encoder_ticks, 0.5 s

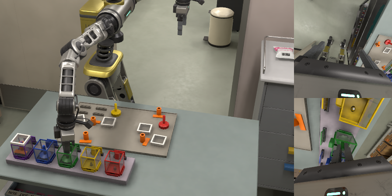R joints 32 101 -80 36 -50 72 -100, 89 -798 85, -9 -5 -99, 50 -87 0, 11. L joints 121 3 -95 78 -59 94 -106, 400 -53 307, 0 0 -100, 0 -100 0, 110. Torso joints 458. Base. Camera 676 -1867 1123, -20 80 -56, 97 24 0
2411,3195,1133,2452,1481,2865,911,11,3427,2083,971,2932,1377,3118,847,110,458,0,0,2048

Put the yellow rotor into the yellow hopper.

2404,3212,1161,2462,1464,2882,916,26,3427,2084,971,2932,1377,3118,847,110,458,0,0,2048
